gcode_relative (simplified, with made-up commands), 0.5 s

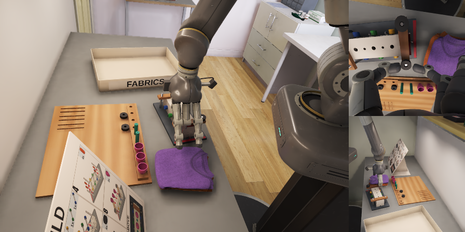R 428 -35 86, 0 0 -100, -45 89 0, 27, tips 0 -26 158, 30 125 157, 0 24 160, -30 125 157. Camera 367 574 588, 10 -77 -62, -96 -23 14

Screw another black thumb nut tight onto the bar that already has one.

G91 G1 X-0.5 Y-1.6 Z0.0 A-0.1 B0.0 C45.0 S27.1
